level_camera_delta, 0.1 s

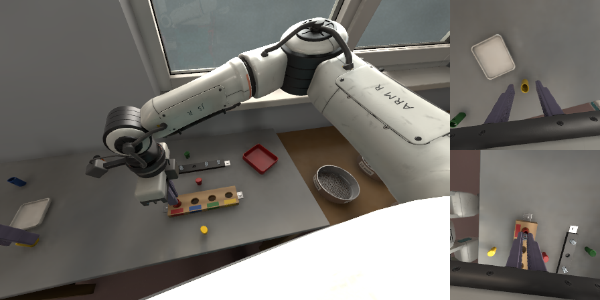R -150 420 176, 0 100 0, -18 0 98, 10. L -537 447 77, 0 100 0, 100 0 3, 50. Base. Camera 492, 0 76 65, 100 0 0

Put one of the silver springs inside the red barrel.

R500508500500500500498 L500507500500500500500 B500500500
